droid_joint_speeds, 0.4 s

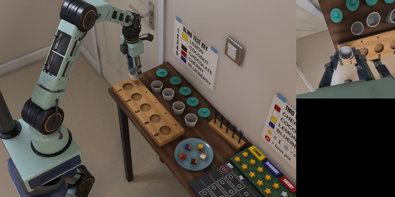R joints -17 34 7 97 -5 48 27, 512 198 929, 2 0 -100, -2 -100 0, 52. Torso joints 362. Base. Camera -136 -929 2164, 36 57 -74, 83 -56 -2

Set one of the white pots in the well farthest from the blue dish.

[-0.04, -0.09, -0.01, 0.39, -0.01, -0.30, 0.07, 0.65, 0.000, 0.000, 0.000, 0.000]
